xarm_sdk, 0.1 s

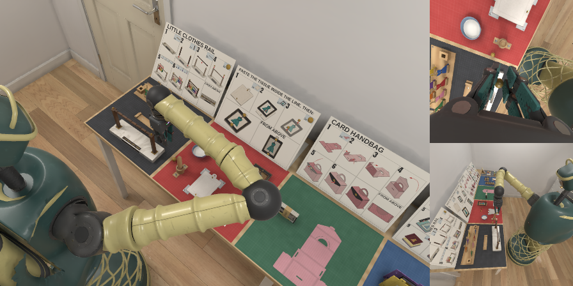R 514 -170 211, -1 -1 -100, -100 9 0, 17. Base. Camera -82 -691 1310, 51 26 -82, 50 -86 4
arm.set_servo_cartesian([514.0, -169.9, 210.7, 179.8, -0.6, -95.4])
arm.set_gripper_position(128)
base.move(0.0, 0.0, 0.0)

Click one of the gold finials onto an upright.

arm.set_servo_cartesian([520.0, -138.7, 210.6, 179.9, -0.1, -95.9])
arm.set_gripper_position(2)
base.move(0.1, 0.0, 0.0)
